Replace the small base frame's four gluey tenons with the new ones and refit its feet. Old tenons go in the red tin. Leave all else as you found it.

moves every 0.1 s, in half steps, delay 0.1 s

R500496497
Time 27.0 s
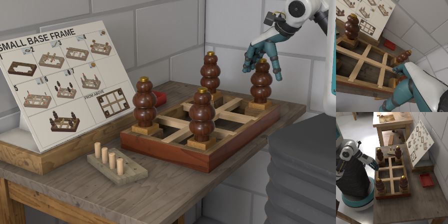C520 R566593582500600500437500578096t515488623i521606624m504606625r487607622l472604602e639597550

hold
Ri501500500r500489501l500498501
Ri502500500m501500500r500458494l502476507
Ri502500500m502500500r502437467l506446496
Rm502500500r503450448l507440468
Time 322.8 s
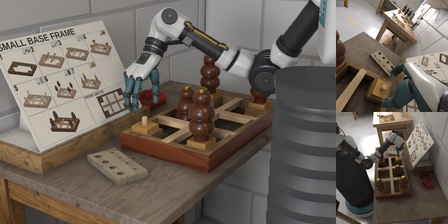C520 R484610571500600500435500424079t515500625i524593626m507594625r490540565l478539558e568588568

hold
hold
R511484509500496500500
R523470522500492500500
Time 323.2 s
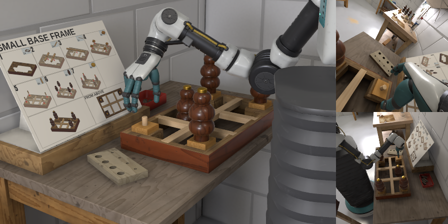C520 R484610571500600500436500423083t515497624i524595626m507596625r490540566l479539559e568588568

R538466541501488501500
R553468557500484500500
R561470569500480500500
R565474573500478500500
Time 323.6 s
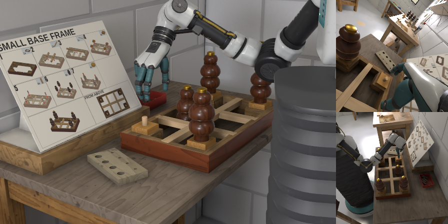C520 R493604581500600500444500417083t515497624i524595626m507596625r490540566l479539559e574583581

R566478575500478500500
R565482573499478499500
R558490566499480499500
R549498556500484500500
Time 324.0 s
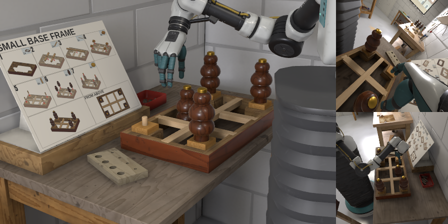C520 R507600598500600500458500409083t515497624i524595626m507596625r490540566l479539559e587570599

R534506540500488500500
R523510525500492500500
R511506509
R504500502
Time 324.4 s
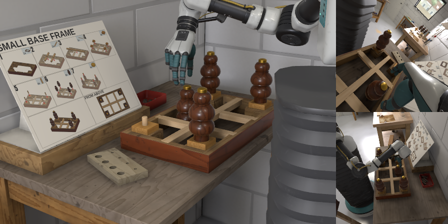C520 R513602606499600500465499406083t515497624i524595626m507596625r490540566l479539559e593563605

hold
hold
R500498497
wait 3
R503516497
R503540497
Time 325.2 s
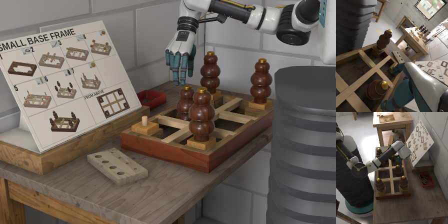C520 R513602606500600500465500406083t515497624i524595626m507596625r490540566l479539559e593563605

R503562497
R501576499
R500572497
R500558497
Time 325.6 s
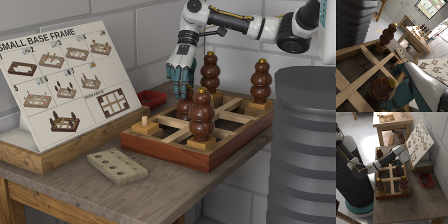C520 R514615606500600500465499406083t515497624i524595626m507596625r490540566l479539559e592569600

R500534497
R501518499
hold
hold
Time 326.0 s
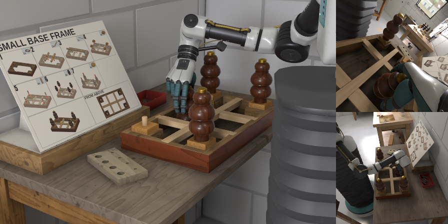C520 R514624606500600500465499406083t515497624i524595626m507596625r490540566l479539559e591574597

hold
Rt500506500i500496500m500495500
hold
Rt500506500i500496500m500495500
Rt500506500i500496500m500495500
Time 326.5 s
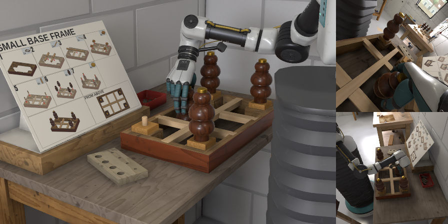C520 R514624606500600500465500406076t515502624i524592626m507592625r490540566l479539559e591574596

Rt500506500i500496500m500495500
Rt500506500i500496500m500495500
Rt500505500i500496500m500495500
Rt500499500i499500500m500495500
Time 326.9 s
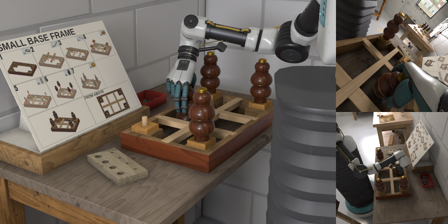C520 R514624606500600500465500406065t515508624i524588626m507586625r490540566l479539559e591574596

Rt500503500i500499500m500499500
Rt500511500i499496500m500497500r500500498l500500499
Rt501520499i500492500m500494499r500500497l500500497
Rt501521498i499491500m500491499l501500497
R500494497i499489500m500490498r500500497
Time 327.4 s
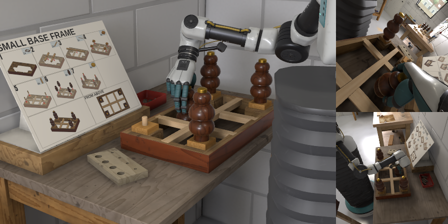C520 R514624606500600500465500406061t515510624i524587625m506585625r490540564l479539558e591574596

R500488497r500500497l501501498
R500478497l500500498
R500466497r500500497l500500498
R501454499l500500498
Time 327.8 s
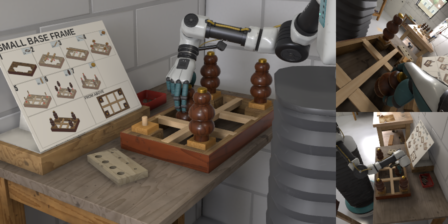C520 R513623606500600500465500406060t515511624i524587626m506584625r490540561l479540555e591573597

R503446497r500501497l500501498
R501448499
R500456497
R500468497r500501498l500501499
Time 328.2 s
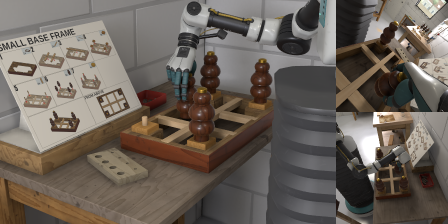C520 R514613606500600500465500406060t515510624i524587626m506584625r490541558l479540553e593568601

hold
hold
R500496497r499502499l500501499
hold
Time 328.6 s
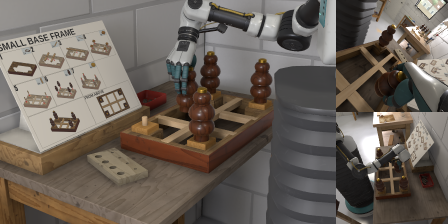C520 R514610606500600500465500406059t515511624i524586626m506583625r490542556l478541551e593567602

hold
R487488482500504500500
R470478465499510499500
R455468446500514497500
R446464436500518497500
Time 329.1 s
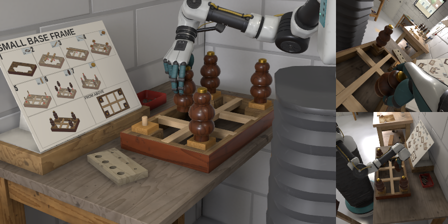C520 R511608603500600499462499408059t515511624i524586626m506583625r490543556l478542551e591569601

R436460428499520499500
R434460425499522499500
R430462421497522497500
R432466424499522496500
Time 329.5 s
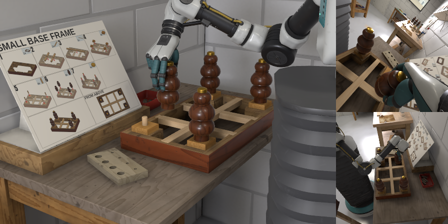C520 R498601588502600499449500414059t515511624i524586626m506583625r489543556l478542551e579576591

R439476428499520499500
R449488439500518500500
R472508463500510500500
R489522485500504500500
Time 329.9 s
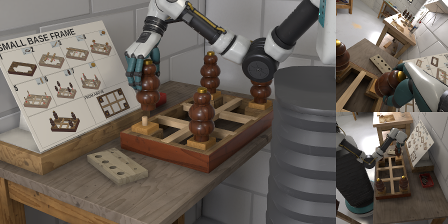C520 R484597574504600497437500423059t515511624i524586626m506583625r489543556l478542551e564582575

R501518499
hold
hold
hold
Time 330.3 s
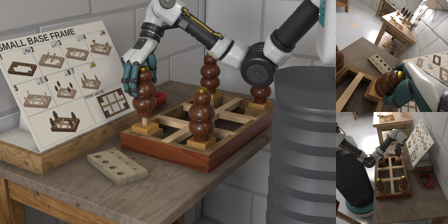C520 R483601572504600497435500424059t515511624i524586626m506583625r489543556l478542551e563584572

R500496494
hold
hold
hold
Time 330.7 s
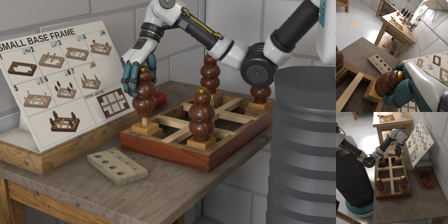C520 R483601572504600497435500424059t515511624i524586626m506583625r489543556l478542551e563584572

hold
R501496499
R501500499
R503502500
hold
R501498499
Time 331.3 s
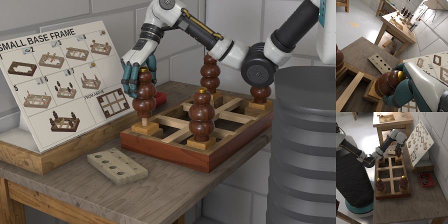C520 R483601572503600497435500424059t515511624i524586626m506583625r489543556l478542551e564584572

R500498497
R500496494
R502496493
R506496495
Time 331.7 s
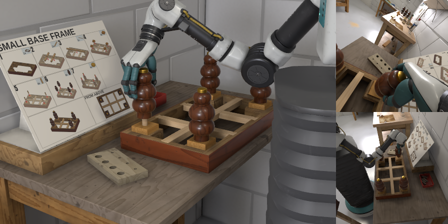C520 R483602572504600497435500424059t515511624i524586626m506583625r489543556l478542551e564584571

hold
R504496502
R500496503
hold
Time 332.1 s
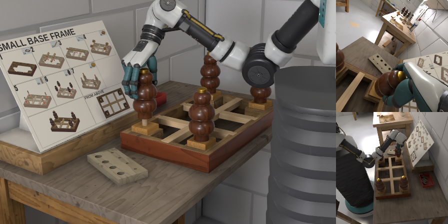C520 R483602572503600497435500424059t515511624i524586626m506583625r489543556l478542551e564584572

R499496496
hold
R502496496
R503498497
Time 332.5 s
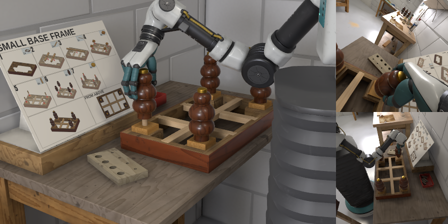C520 R483602572504600497435500424059t515511624i524586626m506583625r489543556l478542551e564584571

R503500497
R501504499
R501506499
R501506499
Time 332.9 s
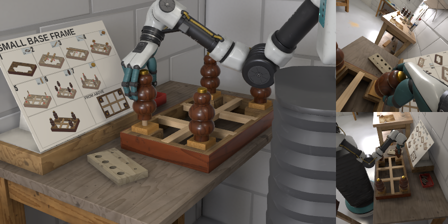C520 R483603572504600497435500424059t515511624i524586626m506583625r489543556l478542551e564585571

R502506496
R502506496
R501506499
R501506499
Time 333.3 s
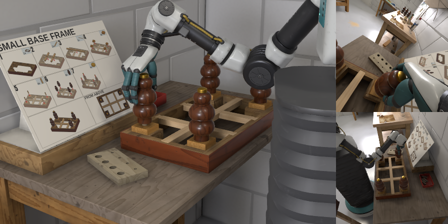C520 R483606572504600497435500424059t515511624i524586626m506583625r489543556l478542551e565585571

R501506499
R502504496
hold
hold
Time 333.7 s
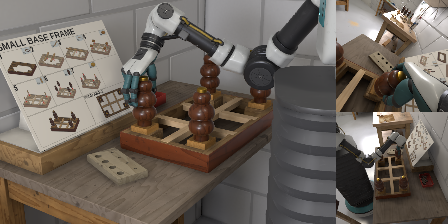C520 R483608572504600497435500424059t515511624i524586626m506583625r489543556l478542551e565586570

hold
R501496499t501509500i500495500m500496500
Rt499500500i500499500m500499500
Rt500498500i500502500m500502500
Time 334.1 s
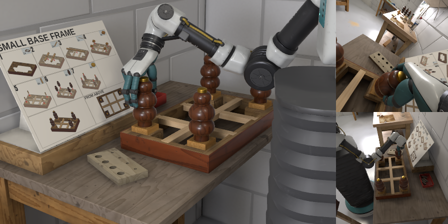C520 R483608572504600497435500424059t515511624i524586626m506584625r489543556l478542551e565586570

Rt500496500i500504500m500504500
Rt500489500i500511500m500511500r500499502l500499501
Rt500488500i500511500m500511500r501497503l501498505
Rt500492500i500504500m500507500r500499505l500499503
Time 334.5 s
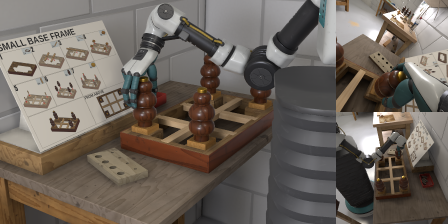C520 R483608572504600497435500424076t515502625i524595626m506592625r490542557l478541552e565586570

Rr500499503l501499505
R499496499r500500502l501499504
R496492501r500500502
R493474504r500500502l501499502
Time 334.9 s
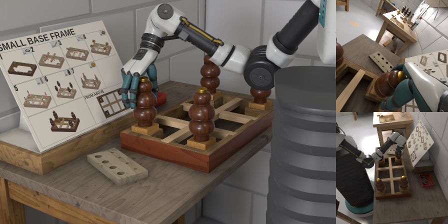C520 R483608572504600497435500424084t515497625i524596626m507596625r490541561l479539557e565586570

R494448505r500500502l500500502
R497434503r500500502
R500436500r500500502
R507436496r500500502
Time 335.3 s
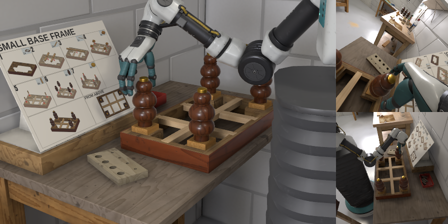C520 R481598574503600497435500424084t515497625i524596626m507596625r490541564l478539560e562583572

R519426491
R540426485
R569438477501500501500
R590448471501500501500
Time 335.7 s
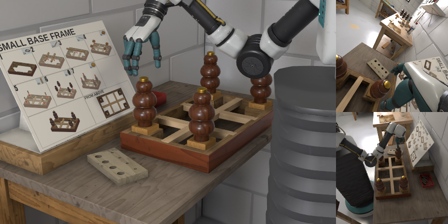C520 R487584572503600497435500424084t515497625i524596626m507596625r490541565l478539560e561579577

R596452468501500501500
R592454470501500501500
R585456471501500501500
R568458473500500503500
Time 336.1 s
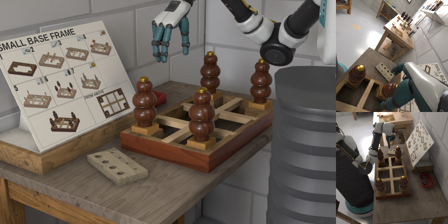C520 R507574566501600500435500424084t515497625i524596626m507596625r490541565l478539560e580575593

R549462479
R529472487500500500500
R512486492
hold
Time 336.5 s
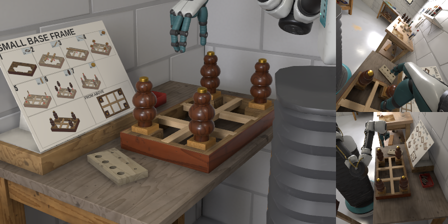C520 R516567563500600501435500424084t515497625i524596626m507596625r490541565l478539560e595556609

hold
hold
hold
R497496497
